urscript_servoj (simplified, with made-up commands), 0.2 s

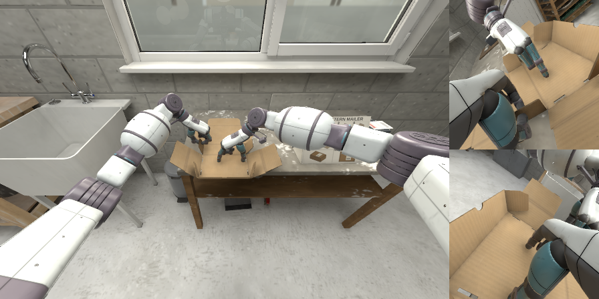R joints 104 34 -89 82 107 -55 -53, 770 -33 791, 0 0 -100, 0 100 0, 68, tips 22 -1 154, 23 120 155, 8 54 91. L joints 82 22 -35 68 74 -86 -68, 862 123 816, 10 0 -99, 1 100 0, 0, tips 25 -46 133, 28 -66 136, 9 -56 79. Torso joints 404. Base. Head 0 43. Camera 227 0 1361, 73 0 -68, 0 -100 0
right: servoj([1.8167, 0.5960, -1.5541, 1.4294, 1.8708, -0.9589, -0.9228])
right: rq_move(110)
right: set_thumb([0.022, -0.001, 0.154])
right: set_index([0.023, 0.120, 0.155])
right: set_middle([0.008, 0.054, 0.091])
left: servoj([1.4232, 0.3909, -0.6130, 1.1881, 1.2976, -1.4945, -1.1848])
left: rq_move(255)
left: set_thumb([0.025, -0.046, 0.133])
left: set_index([0.028, -0.066, 0.136])
left: set_middle([0.009, -0.056, 0.079])
set_torso([0.404])
set_base([0.000, 0.000, 0.0000])
set_head([0.0006, 0.7510])

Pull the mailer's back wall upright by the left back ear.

right: servoj([1.8041, 0.5944, -1.5581, 1.4178, 1.8670, -0.9498, -0.9335])
right: rq_move(106)
right: set_thumb([0.022, -0.003, 0.154])
right: set_index([0.022, 0.120, 0.155])
left: servoj([1.4057, 0.4084, -0.6092, 1.2589, 1.2967, -1.5103, -1.1362])
left: set_thumb([0.026, -0.057, 0.127])
left: set_index([0.031, -0.054, 0.128])
left: set_middle([0.009, -0.056, 0.078])
set_base([0.000, 0.000, -0.0005])
